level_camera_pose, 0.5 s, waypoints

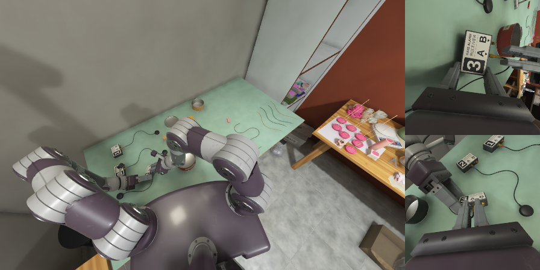R -282 748 278, -76 65 4, 9 4 100, 13. L -327 801 236, 61 70 37, 76 -65 -5, 54. Base. Camera 844, 0 83 56, 100 0 0
R430687319424565504509504600013 L418700309561570537576435495054 B500500500

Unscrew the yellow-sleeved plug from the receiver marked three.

R430693319424565505529527592013 L418700309561569538576435496044
